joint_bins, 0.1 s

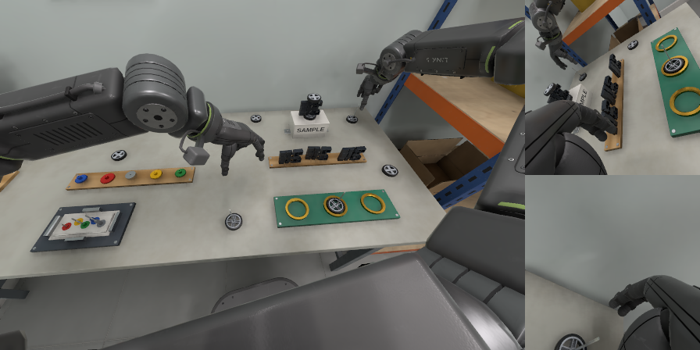R joints -45 130 20 73 -80 41 -135, 607 -509 887, 0 0 -100, 86 -51 0, 75, tips 13 -5 104, 20 83 106, 5 83 105, -8 33 55, -18 32 50. L joints 98 31 -80 122 89 -64 24, 382 -42 932, 0 0 -100, -32 95 0, 75, tips 12 5 105, 20 -83 106, 5 -83 105, -8 -34 55, -18 -33 50. Torso joints 560. Base. Camera 126 -20 1222, 59 -15 -80, -25 -97 0

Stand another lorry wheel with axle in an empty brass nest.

124 128 127 128 126 123 131 217 128 132 128 128 125 128 128 124 128 128 128 128 128 128 128 128 128 128 128 128 128 128 237 128 128 128 128 128 128 128 128 128 128 128 128 128 128 128 128 128 128 128
